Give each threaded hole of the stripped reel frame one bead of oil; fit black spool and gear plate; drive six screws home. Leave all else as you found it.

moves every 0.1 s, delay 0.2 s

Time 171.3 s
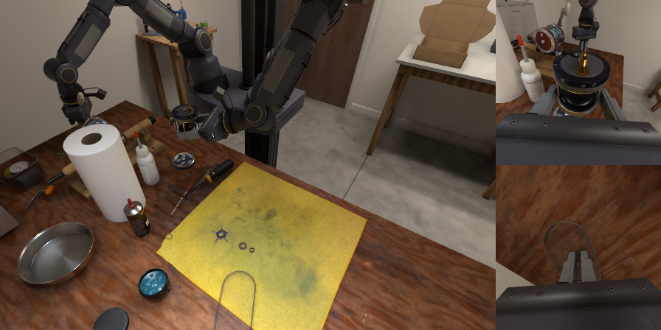C544 R362651444500600501522501402008e398550499 L454621412410534526528500596069e544541432

hold
R501500502
R501499502
hold
R500499501
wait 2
R501499501500500500497
hold
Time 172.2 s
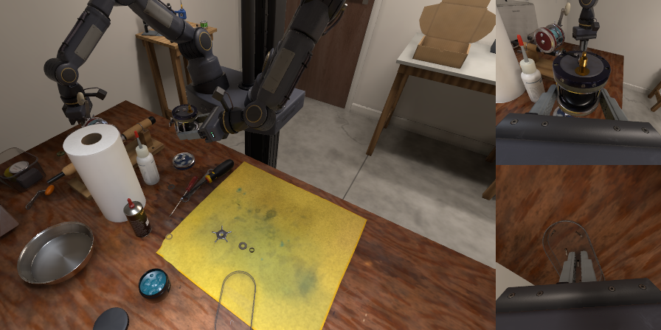C544 R362651444500600501522501402008e398550499 L454621412410534526528500596069e544541432

hold
hold
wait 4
R500485501
R501470502
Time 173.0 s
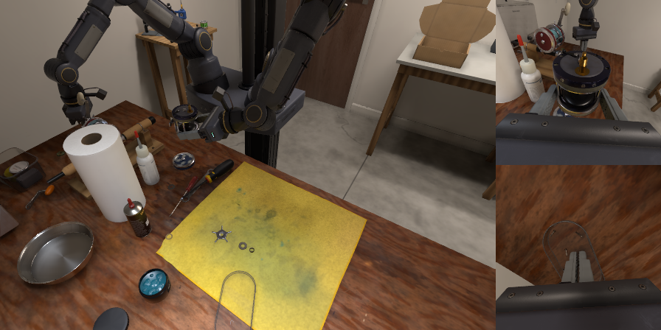C544 R362651444500600501522501402003e398550499 L454621412410534526528500596069e544541432

R505458507
R510453513499500500500
R514451515498501499500
R519454514497503497500
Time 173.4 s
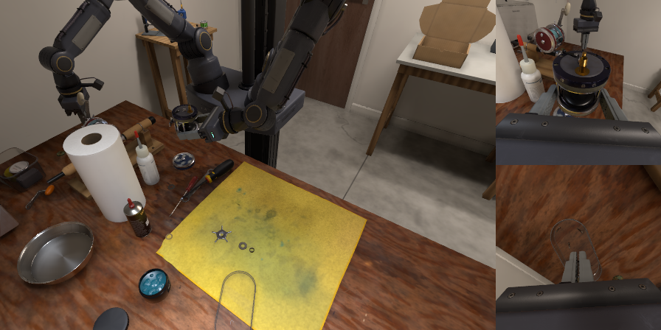C544 R363641445500600501522501402003e401545503 L454621412410534526528500596069e544541432

R531461508493508494500
R542468500488513490500
R550476493484517485500
R555482488482519481500
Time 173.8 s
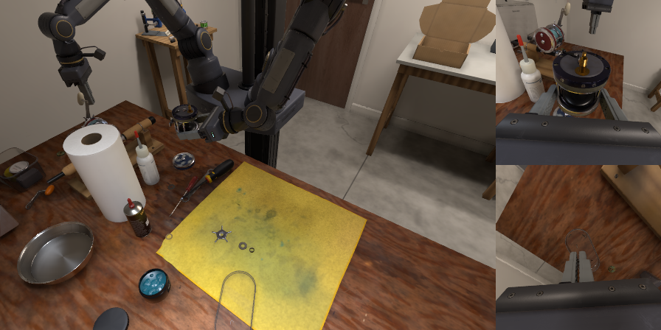C544 R372621450504600494516493401003e408535517 L454621412410534526528500596069e544541432

R556485486483520479500
R555485485484519478500
R555485486484518476500
R555484487485517475500
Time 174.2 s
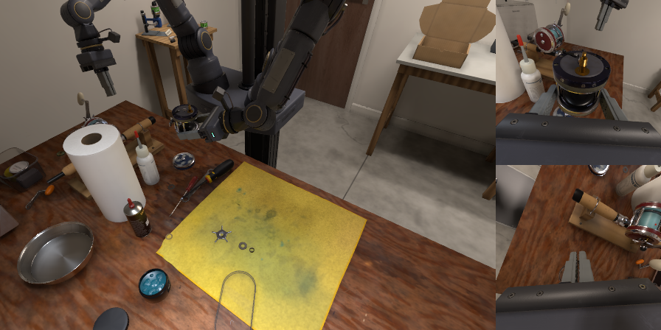C544 R394613445523591467485470406003e412530531 L454621412410534526528500596069e544541432

R556483486486516473500
R556483486487514472500
R554483488488512472500
R554482488488511471500
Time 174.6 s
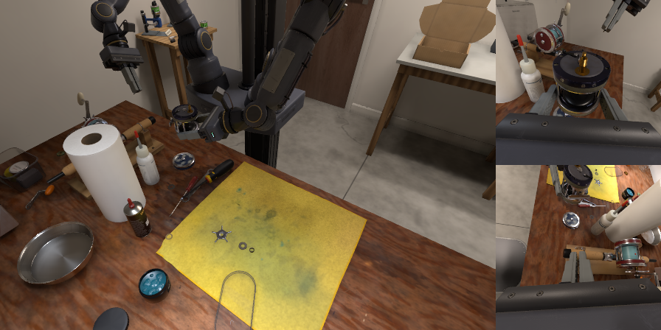C544 R418606439541569441449463422003e415528540 L454621412410534526528500596069e544541432

R551483489489509471500
R548484490490507472500
R544487489491505474500
R543490486492504476500
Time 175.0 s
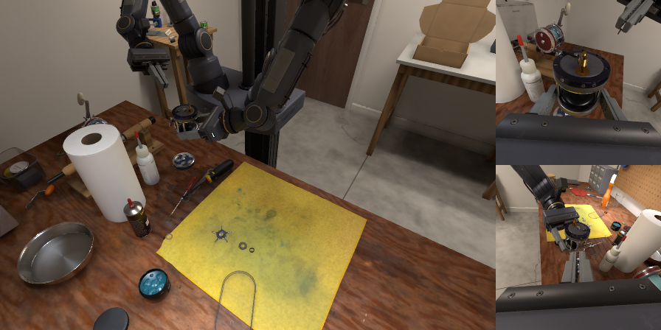C544 R441598434553538424425479437003e414528540 L454621412410534526528500596069e544541432

R534499482495503484500
R524507479498501493500
R514508484499500498500
hold
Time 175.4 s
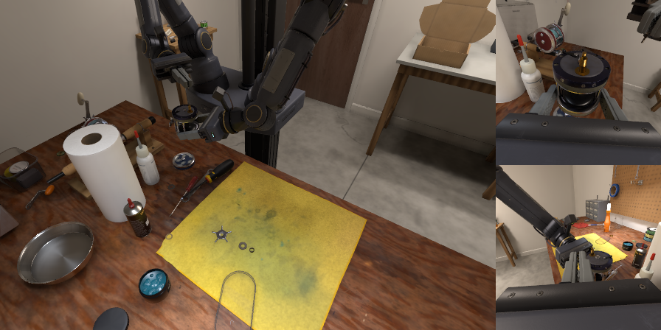C544 R459595427556512418418498443003e410531526 L454621412410534526528500596069e544541432

R500500501
hold
hold
hold
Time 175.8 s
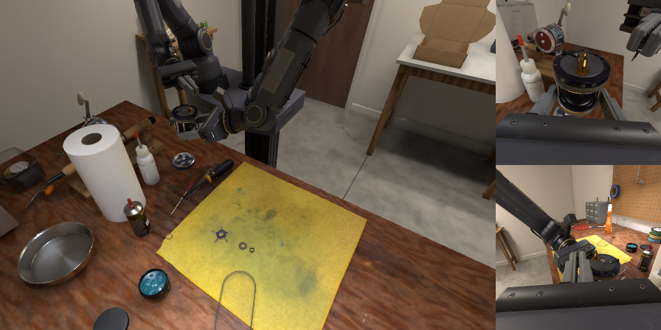C544 R463598423556510418418499443003e409533519 L454621412410534526528500596069e544541432

R490499490501500499500
R482498478501500498500
R481499471501500498500
R486500471501500499500
